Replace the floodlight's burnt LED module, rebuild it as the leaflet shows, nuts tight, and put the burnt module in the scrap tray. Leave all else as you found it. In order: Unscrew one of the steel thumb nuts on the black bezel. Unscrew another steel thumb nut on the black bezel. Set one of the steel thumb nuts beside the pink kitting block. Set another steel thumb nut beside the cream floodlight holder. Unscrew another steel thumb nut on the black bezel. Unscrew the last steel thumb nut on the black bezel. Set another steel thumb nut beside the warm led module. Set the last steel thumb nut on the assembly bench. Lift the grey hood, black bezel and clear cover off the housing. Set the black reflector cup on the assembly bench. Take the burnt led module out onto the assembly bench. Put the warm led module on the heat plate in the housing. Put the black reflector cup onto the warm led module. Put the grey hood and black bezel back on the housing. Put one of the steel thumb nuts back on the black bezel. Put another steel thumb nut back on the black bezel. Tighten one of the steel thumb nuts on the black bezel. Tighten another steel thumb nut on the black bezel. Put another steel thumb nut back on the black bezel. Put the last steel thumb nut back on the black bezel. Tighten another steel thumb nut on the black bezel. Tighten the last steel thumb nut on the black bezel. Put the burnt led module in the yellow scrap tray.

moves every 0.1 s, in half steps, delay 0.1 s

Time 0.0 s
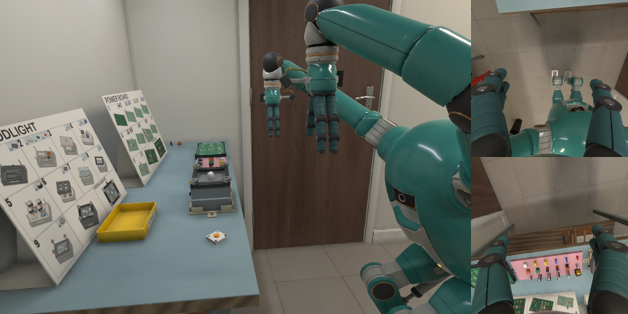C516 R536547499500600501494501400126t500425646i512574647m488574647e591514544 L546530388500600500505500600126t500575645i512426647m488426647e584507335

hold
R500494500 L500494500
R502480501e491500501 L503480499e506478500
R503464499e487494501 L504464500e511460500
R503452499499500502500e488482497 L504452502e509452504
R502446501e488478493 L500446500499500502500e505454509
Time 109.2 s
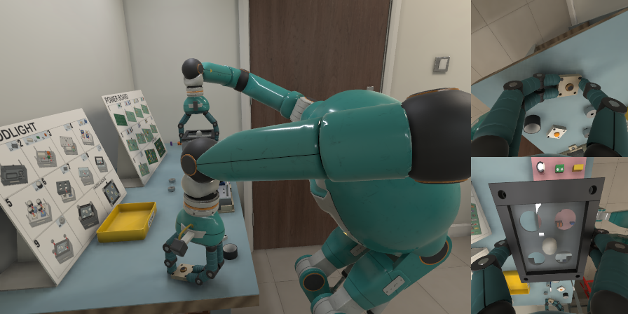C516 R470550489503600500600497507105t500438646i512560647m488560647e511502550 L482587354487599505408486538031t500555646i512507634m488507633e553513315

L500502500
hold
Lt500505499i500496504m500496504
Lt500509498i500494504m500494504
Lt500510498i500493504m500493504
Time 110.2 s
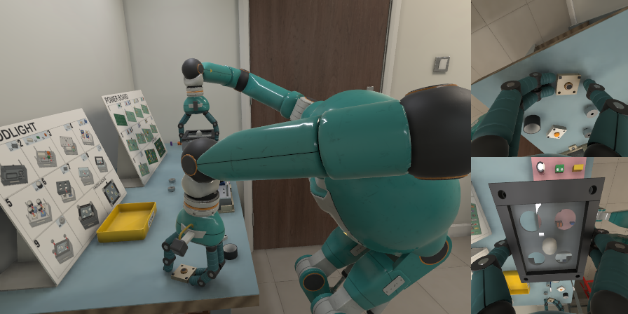C516 R470550489503600500600497507105t500438646i512560647m488560647e511502550 L482587354487599505408486538043t500561645i512501639m488501639e553513315

Lm500502500
Li500500501m500500501
Li500497501m500498502
Lm500496503
Li500495502m500493504
L500500500i500495502m500494503
L500490500501496498500i500495502m500494502
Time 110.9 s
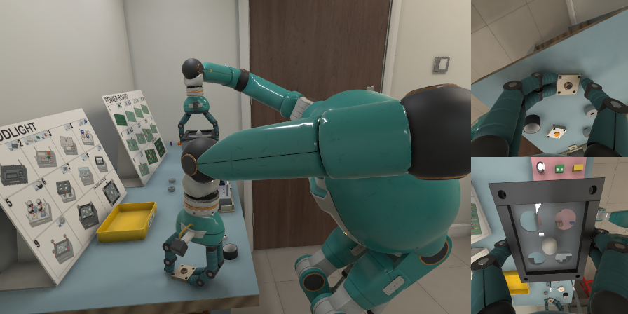C516 R470550489503600500600497507105t500438646i512560647m488560647e511502550 L482587354487599505409486538041t500561646i512502640m488503640e553513315

L503476503501490498500i500495502
L505462515500476500500i500499500m500499500
L510454532499458497500i500502499m500502499
L522462563500440496500i500503499m500503499
L529474588499428497500
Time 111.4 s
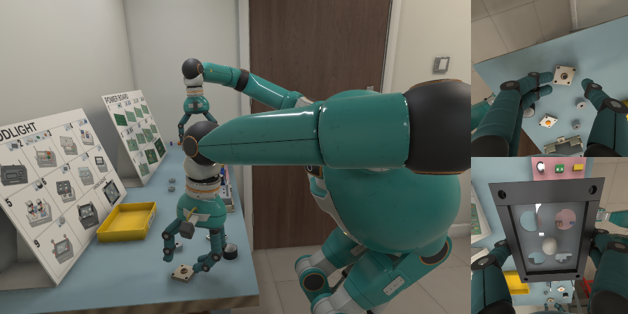C516 R470550489503600500600497507105t500438646i512560647m488560647e511502550 L484578359488599502402488514045t500561646i512499641m488499641e551511316

L533486598499422497500
L535494599500422500500i500501500e438474540
L532500591500428500500e438470546
L528502579499436502500
L523502561499452502500
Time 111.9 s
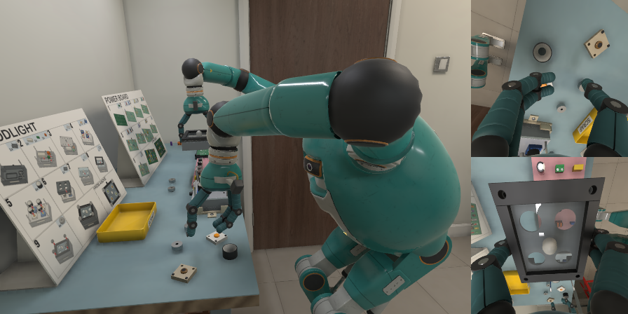C516 R470550489503600500600497507105t500438646i512560647m488560647e511502550 L492576385489599493415487449043t500561646i512501640m488500640e535504327

L514500540500468500500
L507498520502482501500
hold
hold
hold
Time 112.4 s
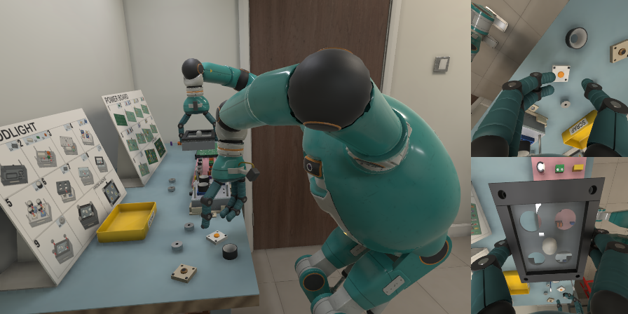C516 R470550489503600500600497507105t500438646i512560647m488560647e511502550 L495576392489599490428486433043t500561646i512501640m488500640e531503331

L500518500
L501534498
L503544499
L502544501501500498500
L500536500
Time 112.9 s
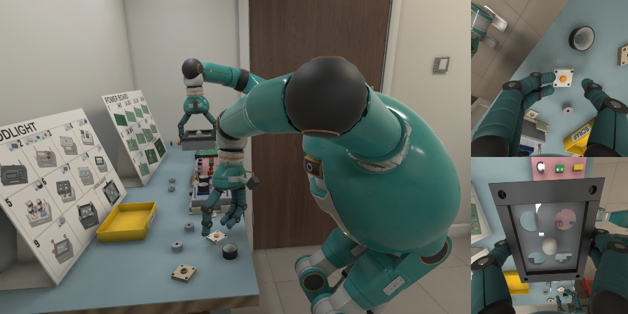C516 R470550489503600500600497507105t500438646i512560647m488560647e511502550 L495583392490599491427486433043t500561646i512501640m488500640e528507331

L500524500
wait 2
R500498500 L499504497
hold
Lt500492500i500503497m500503497
Li500504497m500505497
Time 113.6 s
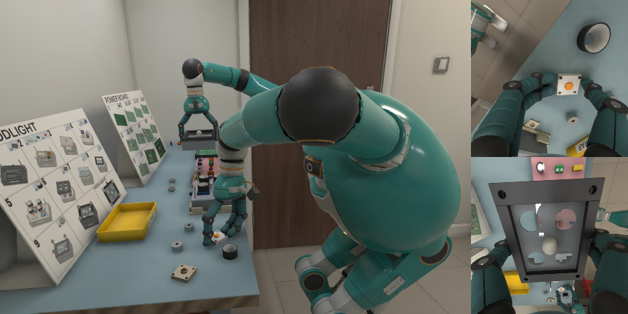C516 R470550489503600500600497507105t500438646i512560647m488560647e511502550 L495587392490599491427487433041t500561646i512502639m488502639e527508331

Lt500492500i500506496m500506496
Lt500491500i500504497m500504497
Lt500489500i500502498m500502498
Lt500487500i500500498m500500498
hold
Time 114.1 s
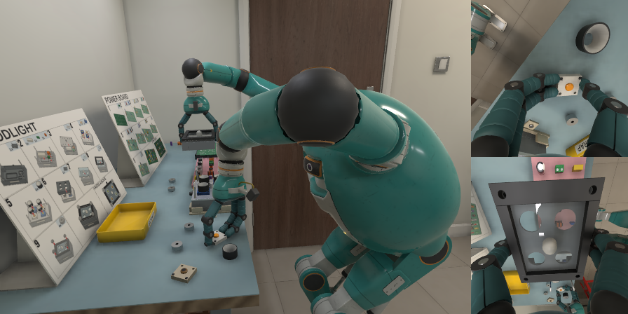C516 R470550489503600500600497507105t500438646i512560647m488560647e511502550 L495587392490599491427486433031t500555645i512506636m488506636e527508331

L502502501t500489501
Lt500492502i500503497m500503497
Lt500494502i500506496m500505496
Lm500506496
hold
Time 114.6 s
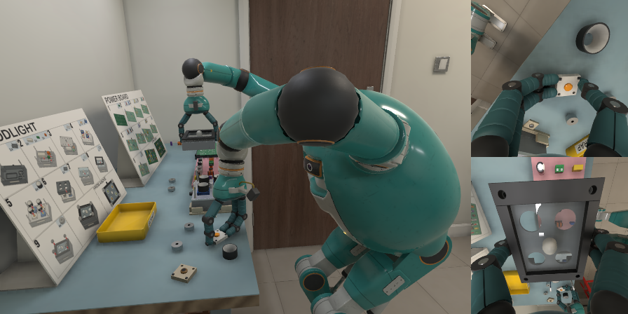C516 R470550489503600500600497507105t500438646i512560647m488560647e511502550 L495587392490599490428486433031t500554646i512506634m488506634e527508331

hold
L500498500
L500494500
L498488499
L500484500500500500500e506486500
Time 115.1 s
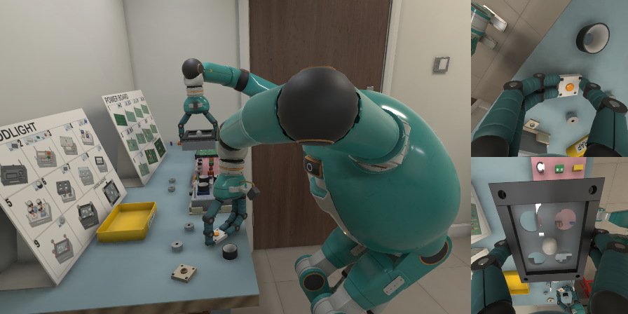C516 R470550489503600500600497507105t500438646i512560647m488560647e511502550 L495586392490599491427486433031t500555646i512507634m488507634e528507331

L500480500
L500478500
L501486498
hold
hold
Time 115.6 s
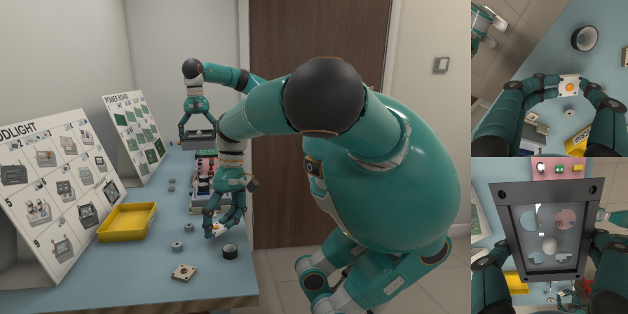C516 R470550489503600500600497507105t500438646i512560647m488560647e511502550 L495582392490599491427486433031t500555646i512507634m488507634e529505331

hold
L499494502500508500500
L499486502501518498500
L499476502502532496500
L498466506502548494500
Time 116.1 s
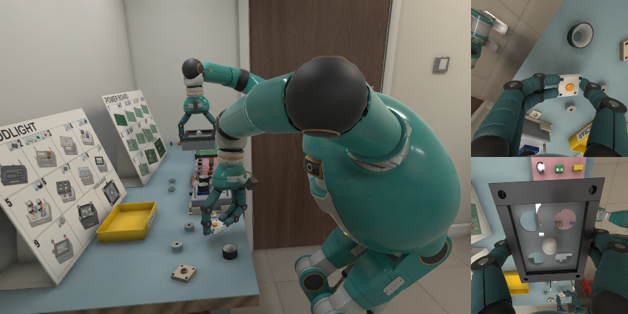C516 R470550489503600500600497507105t500438646i512560647m488560647e511502550 L495579392490599492419488443031t500555646i512507634m488507634e530505330

L497458514504568495500
L495452524506582496500e506490500
L491452537506594496500e495484511
L488456551507602499500
L486468559508604501500
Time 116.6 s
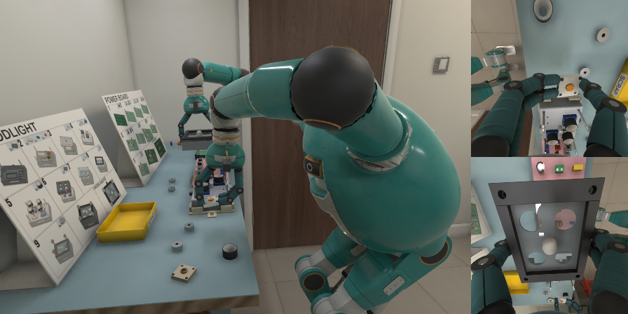C516 R470550489503600500600497507105t500438646i512560647m488560647e511502550 L493567401493600504402492517031t500555646i512507634m488507634e530502332

L487478564509606504500
L486488566510604508500e466506529
L485496567511602511500e466508529
L486504559512594513500e469518524
L488514549512582513500e473522519
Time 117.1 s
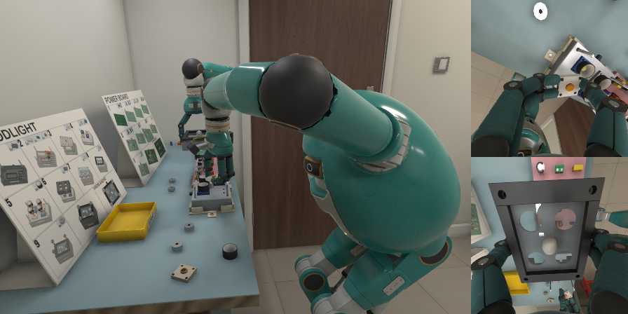C516 R470550489503600500600497507105t500438646i512560647m488560647e511502550 L489564419497598518458482589031t500555646i512507634m488507634e521505339

L493526534509562510500
L496532520507544509500
L499536508504524506500
L501536503501510503500
L501528498
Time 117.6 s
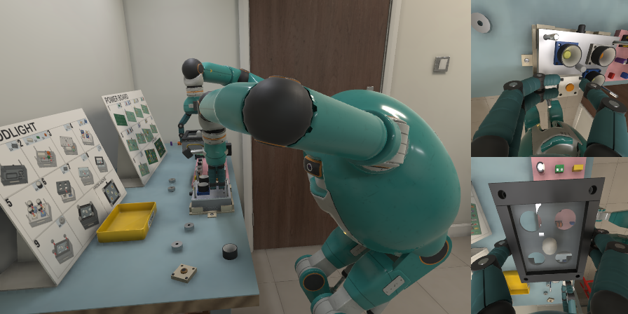C516 R470550489503600500600497507105t500438646i512560647m488560647e511502550 L488573424498597523493477597031t500555646i512507634m488507634e517511341

L501518498502500501500
Ri500490501 L500510500
hold
L500500500
hold
hold
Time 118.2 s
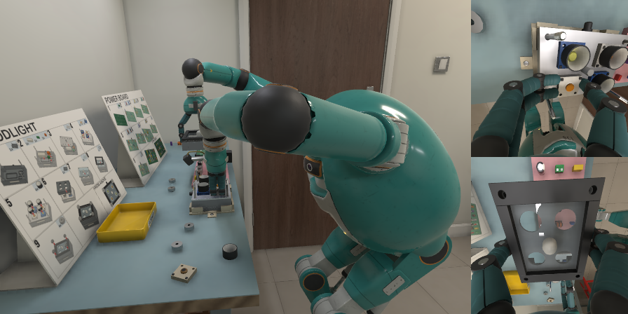C516 R470550489503600500600497507105t500438646i512560647m488560647e511502550 L488575424498597524493476597031t500555646i512507634m488507634e517512341

hold
L500506500
L502512501
L502514501
L500510500
L500506500
Li500500501m500500501
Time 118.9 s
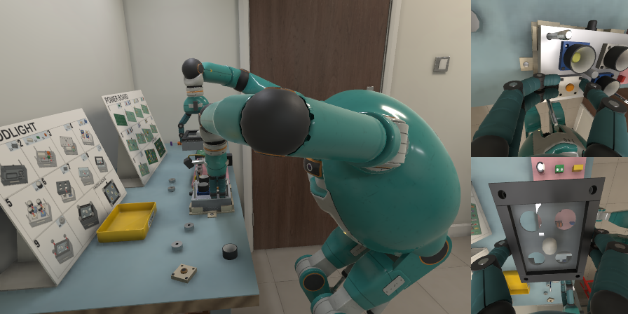C516 R470550489503600500600497507105t500438646i512560647m488560647e511502550 L488578424498597524493475597031t500555646i512507634m488507634e516514340

Lt500494500i500500502m500500502
hold
Lt500502499i500498503m500498503
Lt500503498i500496503m500496503
Lt500505498i500494504m500494504
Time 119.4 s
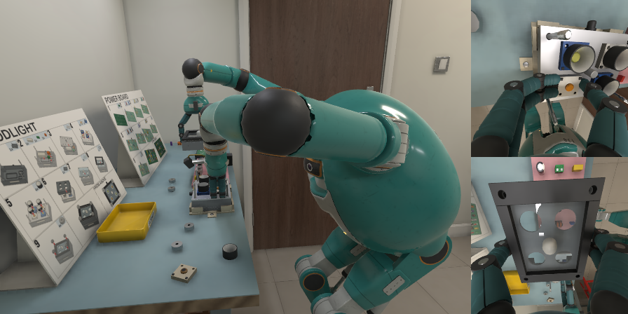C516 R470550489503600500600497507105t500438646i512560647m488560647e511502550 L488577424497597525493475597032t500556646i512507635m488507635e516514340

Lt500504498i500493504m500493504
Lt500501500
Lt500498501i500493504m500493504
hold
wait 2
L502508496
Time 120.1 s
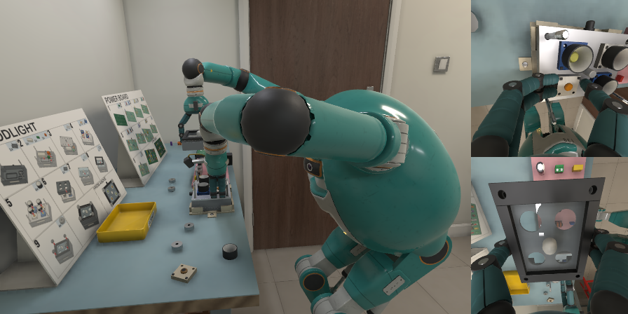C516 R470550489503600500600497507105t500438646i512560647m488560647e511502550 L488577424497597525493475597036t500558645i512505636m488505635e516513341

hold
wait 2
L502498496
L502484496
L501464498t500501501i500500501m500501501
L500446500i500503499e507474505
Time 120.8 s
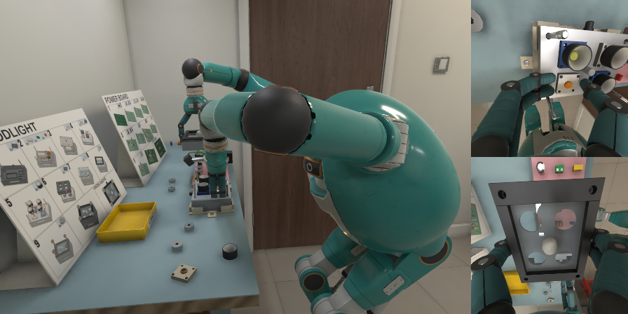C516 R470550489503600500600497507105t500438646i512560647m488560647e511502550 L488573424498597524493476597040t500558645i512501639m488500638e517512340

L499446502t500501500e507474503
L499456502e508476501
L500476500e504488502
hold
hold
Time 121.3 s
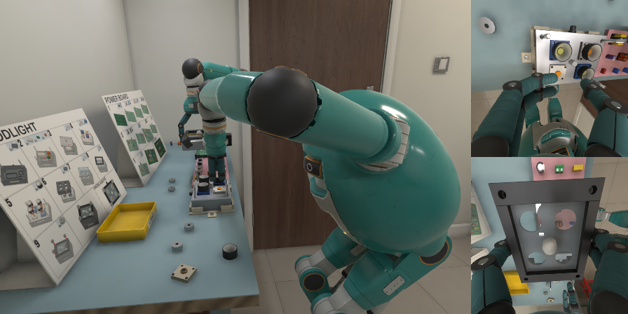C516 R470550489503600500600497507105t500438646i512560647m488560647e511502550 L488564424498597524493476597038t500559645i512504637m488504637e518507341

hold
L503494488497502501500t500489500i500479507m500478507
L504488474496504500500t500481500i500466509m500466509
L507488455495504502500t500482500
L510494439493504501500t500486500
L513498425491506501500t500488500m500492501
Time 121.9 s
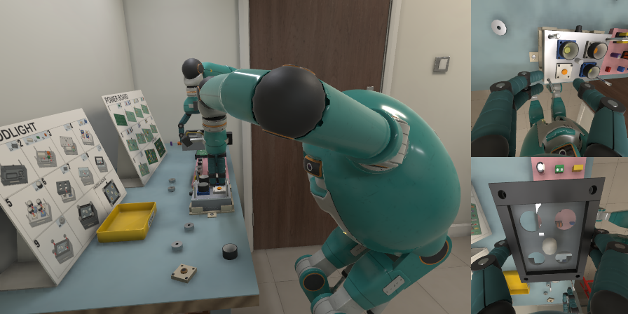C516 R470550489503600500600497507105t500438646i512560647m488560647e511502550 L489562417497598521496479598050t500542646i512475646m488475646e523507335

L514500417489508500500t500499500i500499500m500499500
L515500415487508499500t500498499i500504499m500503499
L514500417489508500500t500499500i500499500m500499500e550500462
L514502417490508498500t500493499i500502500m500502500e551500465
L515504415490508498500t500490499i500504500m500504500e550506468
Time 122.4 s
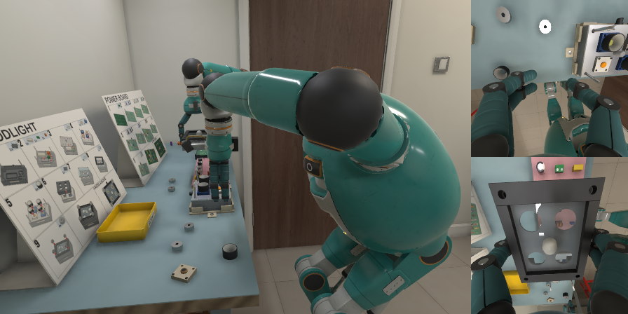C516 R470550489503600500600497507105t500438646i512560647m488560647e511502550 L493562394498599512503488599046t500535645i512472646m488472646e537508324

L514514417487508499500t500498500i500498500m500498500e550510468
L514522424489508500500t500500501m500497501e546512473
L510532439489506500500t500502501e534510479
L507540457492504499500
L505538478494504500500m500499500
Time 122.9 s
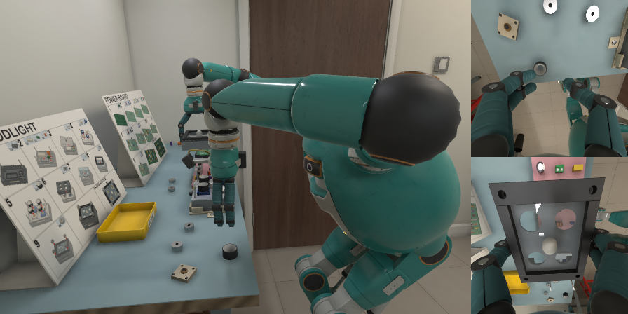C516 R470550489503600500600497507105t500438646i512560647m488560647e511502550 L497568374499600502509498600043t500531646i512470646m488471647e548511317

L502530490496504500500
hold
L500504500
hold
hold
L502516501
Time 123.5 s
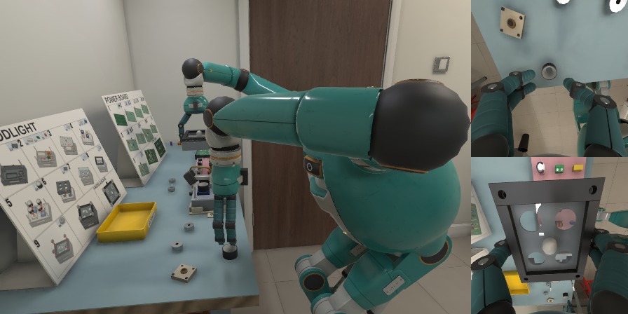C516 R470550489503600500600497507105t500438646i512560647m488560647e511502550 L497573372500600500511500599044t500531646i512470646m488470647e548512317

L502534501
L499544502
L499544502
L502534501
L503520499
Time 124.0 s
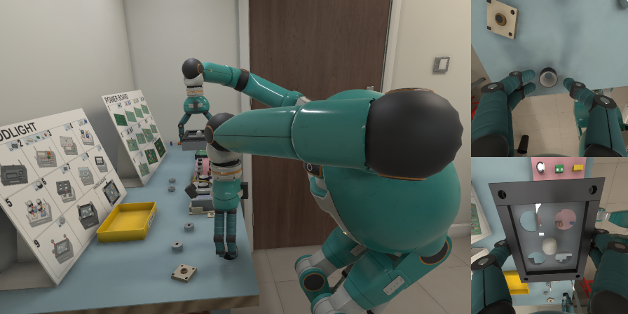C516 R470550489503600500600497507105t500438646i512560647m488560647e511502550 L497583372500600500511500599044t500531646i512470646m488470647e546515317

L501510498
hold
hold
Lt500496500i500503501m500504500
Lt500489500i500511501m500511500
Lt500497499i500502500m500503500
